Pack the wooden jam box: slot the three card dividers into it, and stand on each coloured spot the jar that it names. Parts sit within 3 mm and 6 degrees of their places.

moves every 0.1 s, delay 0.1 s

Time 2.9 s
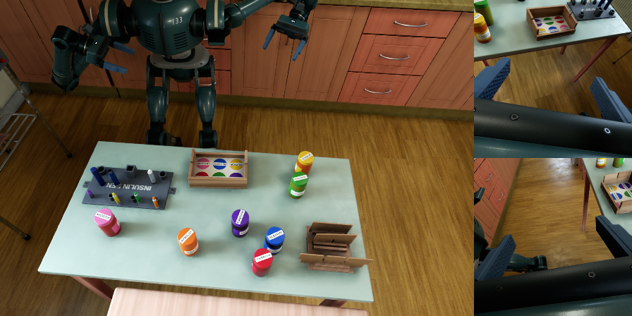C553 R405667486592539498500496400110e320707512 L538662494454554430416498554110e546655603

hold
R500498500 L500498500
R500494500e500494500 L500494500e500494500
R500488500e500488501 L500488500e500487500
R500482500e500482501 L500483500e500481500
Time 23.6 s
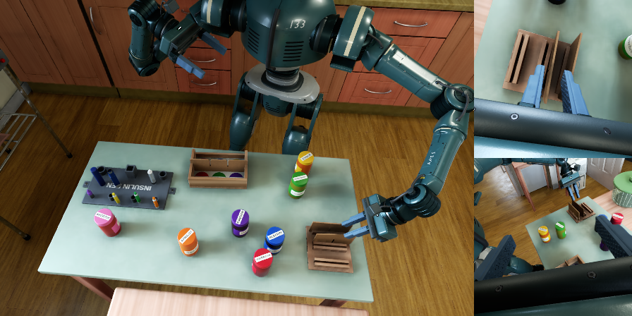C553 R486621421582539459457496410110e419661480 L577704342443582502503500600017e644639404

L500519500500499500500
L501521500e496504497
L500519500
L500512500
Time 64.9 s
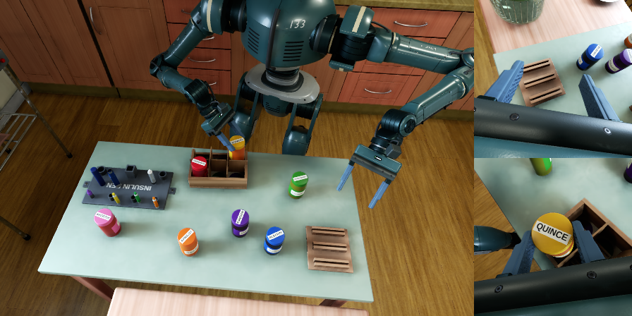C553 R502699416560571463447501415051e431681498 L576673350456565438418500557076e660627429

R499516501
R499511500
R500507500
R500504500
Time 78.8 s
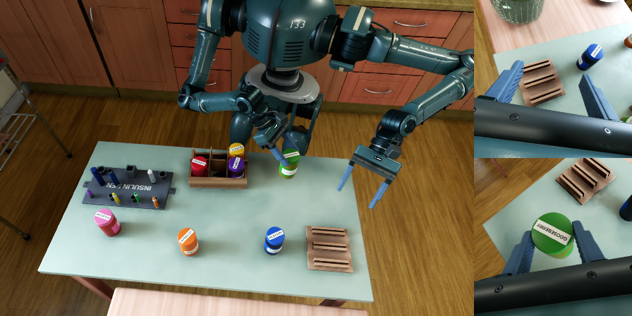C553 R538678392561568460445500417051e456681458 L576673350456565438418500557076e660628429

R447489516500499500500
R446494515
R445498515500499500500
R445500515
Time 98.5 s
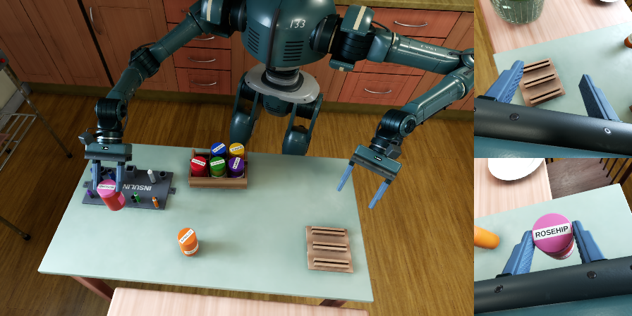C553 R416679365498567426400500503051e418659481 L576673350456565438418500557076e660628429

R538488542500484500500
R539492543500484500500
R539497544500484500500
R539499544500484500500
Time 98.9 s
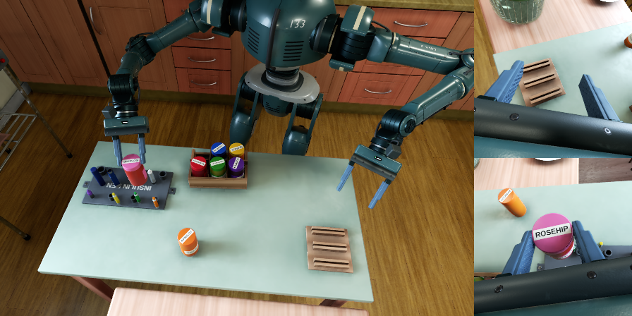C553 R431675383514567427402500481051e414657497 L576673350456565438418500557076e660628429

R540501544500484500500
R540501544500485499500
R539502545500484499500
R539502545500484500500
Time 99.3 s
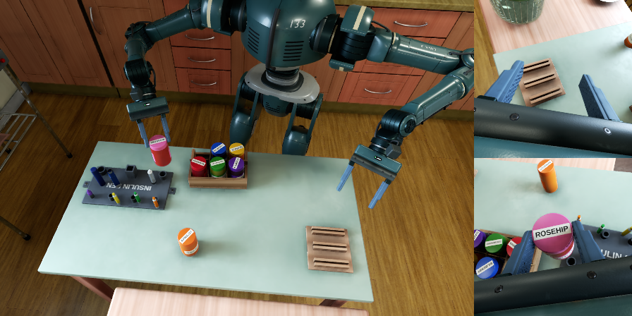C553 R447675401530567432408500460051e412653512 L576673350456565438418500557076e660628429

R539504545500484500500
R538505544500485500500
R536507541500485500500
R531508536500487500500
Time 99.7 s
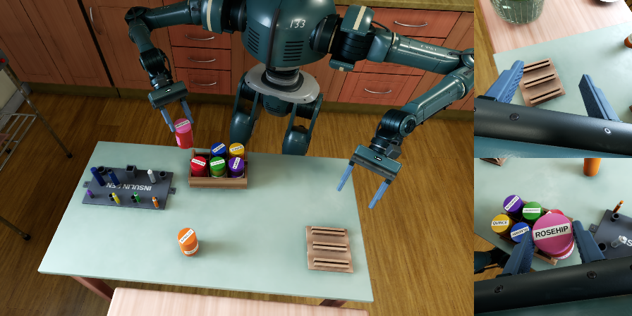C553 R463677420544567440420500441051e411644524 L576673350456565438418500557076e660628429

R522508526500490499500
R514507517500494499500
R506504508
hold
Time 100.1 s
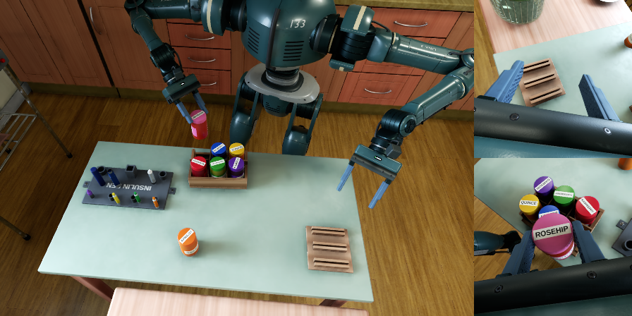C553 R471680430551566446427500431051e411639528 L576673350456565438418500557076e660628429

hold
hold
hold
R501500494
R501500486
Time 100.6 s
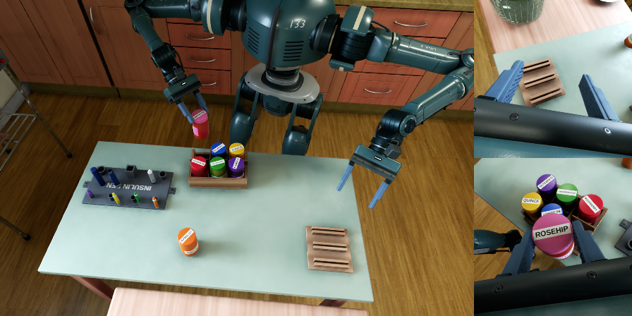C553 R471680429551567446427500431051e411640527 L576672350456565438418500557076e660628429

R500502477
R500504473
R500507476
R500510484
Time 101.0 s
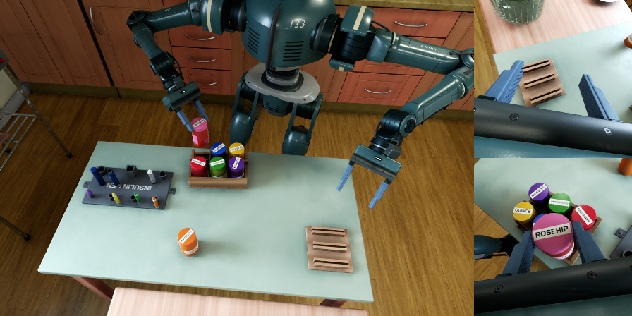C553 R471682419552567446428500431051e413653517 L576673350456565438418500557076e660628429

R500513492
R500514496
R500515498
R500516499
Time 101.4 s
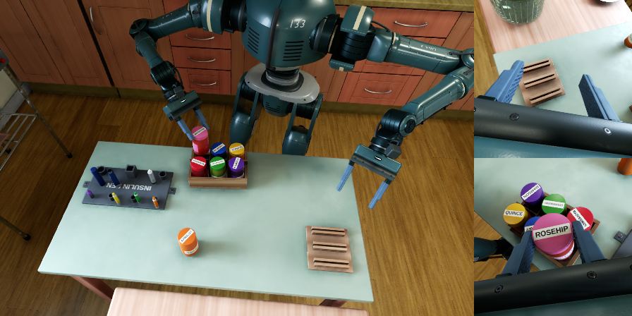C553 R471688417551567446428500431051e414657516 L576673350456565438418500557076e660628429

R500520500
R500524501
R500528500
R500527500
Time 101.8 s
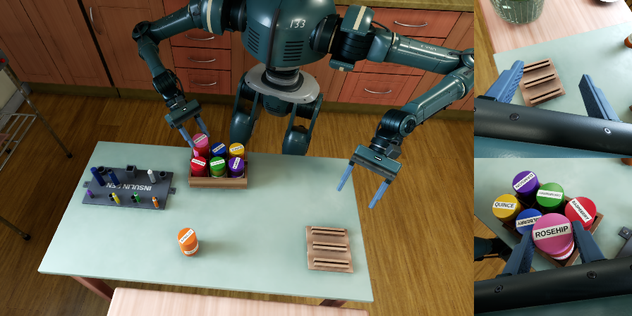C553 R471698417552566446428500431051e416660517 L576673350456565438418500557076e660628429

R499522500
R499515501
R500510500
R500507500
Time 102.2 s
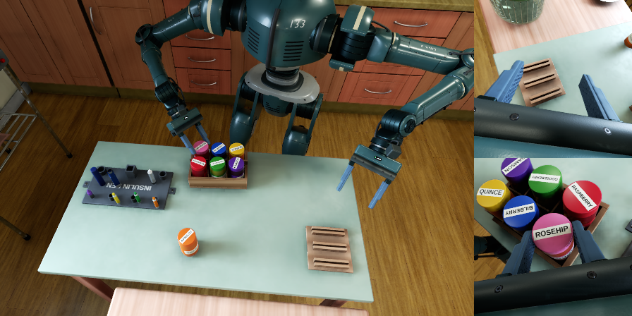C553 R471705417551566446427500431051e417663517 L576673350456565438418500557076e660628429

R500504500
hold
hold
R500502500501499501510
hold
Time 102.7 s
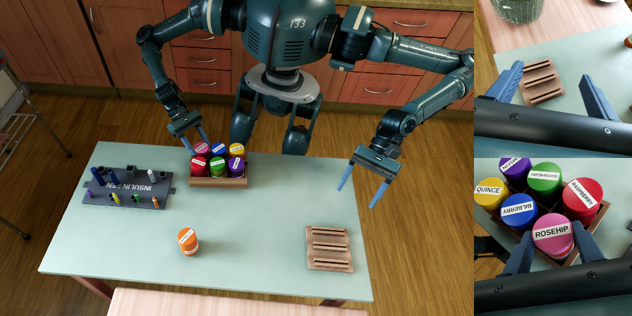C553 R471706417552566446428500431051e417663517 L576673350456565438418500557076e660628429

R500501500500500500500
hold
R500500501
hold
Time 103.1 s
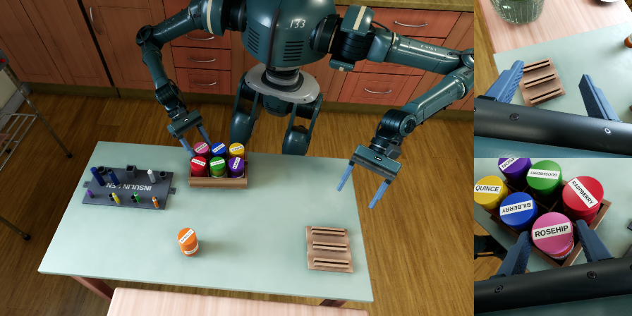C553 R471706417552567446428500431061e417663517 L576673350456565438418500557076e660628429

hold
hold
R500493500
R500485500500500500534
R499470501
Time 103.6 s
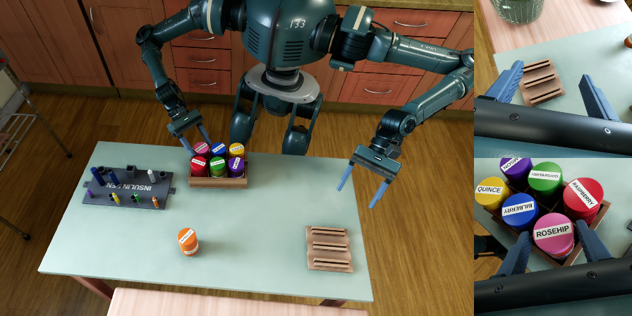C553 R471703417552567446428500431062e417662517 L576673350456565438418500557076e660628429

R497460504
R488458513
R478463524
R471474532
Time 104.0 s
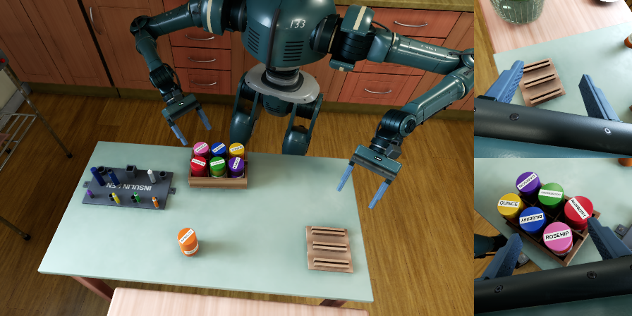C553 R466687422551567446428500431095e412650522 L576673350456565438418500557076e660628429

R470485532
R477493524
R485496515
R492498507
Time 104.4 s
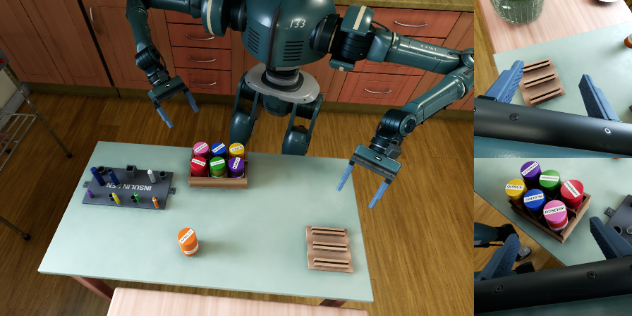C553 R457683432551567446428500431095e412626533 L576673350456565438418500557076e660628429

hold
hold
hold
hold
R503502496501499502468
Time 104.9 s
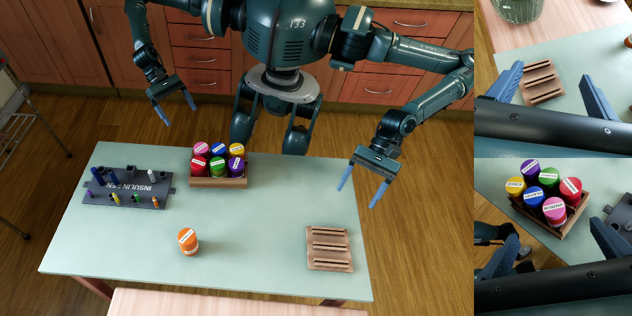C553 R456683433552567446428500431095e412625533 L576673350456565438418500557076e660628429

R505504491503499503500
R508508483507500506500
R511511475510501509500
R513514468512501511500e504565441
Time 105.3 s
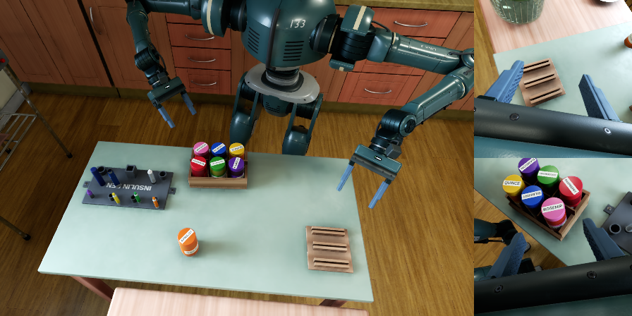C553 R458685428548573451428501430069e412646524 L576672350456565438418500557076e660628429

R515515464513501513500
R516515463514501514500
R517515464514501513500
R515514468513500512500
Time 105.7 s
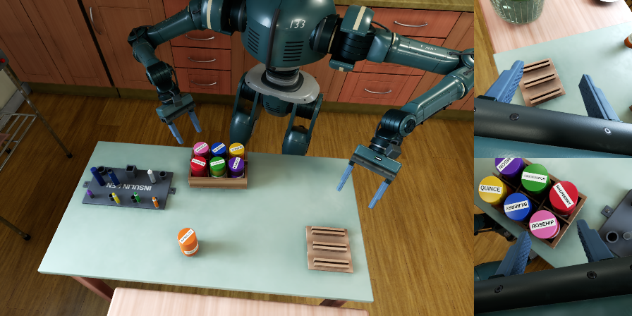C553 R465691413533588466428500431063e416662494 L576672350456565438418500557076e660628429

R513512472511500511500
R510508480507500508500
R507505487505500505500
hold
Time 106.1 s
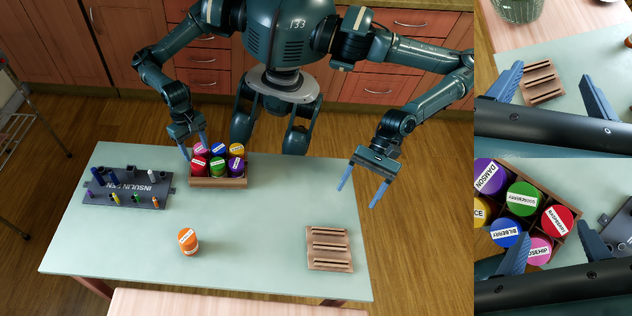C553 R470696403520596479428500431063e423664476 L576673350456565438418500557076e660628429

R500500498
hold
R500500500
R500501500
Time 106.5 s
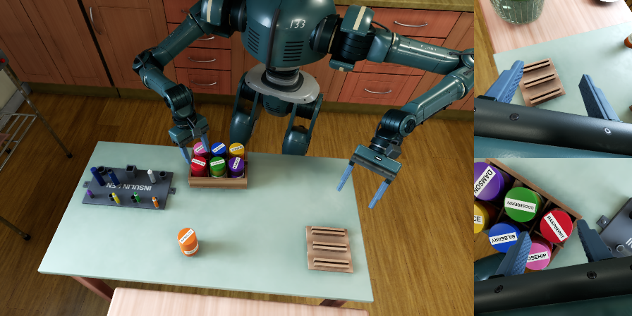C553 R470696402519596481428500431063e423664475 L576673350456565438418500557076e660628429

R500505499
R499509498
R500514498
R500518498
